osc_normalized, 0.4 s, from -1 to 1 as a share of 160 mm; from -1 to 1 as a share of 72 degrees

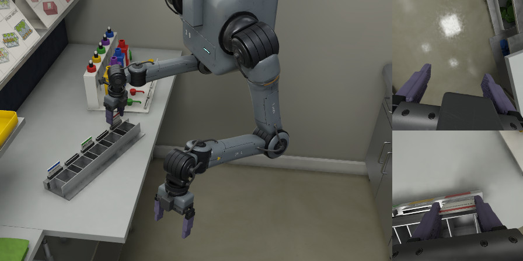R 291 -356 84, 9 -14 -99, -84 -54 0, 59. L 343 351 165, 16 7 -99, 42 -91 0, 94. Base. Camera 693 1194 1183, -36 -72 -60, -90 44 1

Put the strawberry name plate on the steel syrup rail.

[-0.003, 0.003, -0.058, 0.000, 0.000, 0.000, -0.05, 0.000, 0.000, 0.000, 0.000, 0.000, 0.000, -1.00, 0.000, 0.000, 0.000]
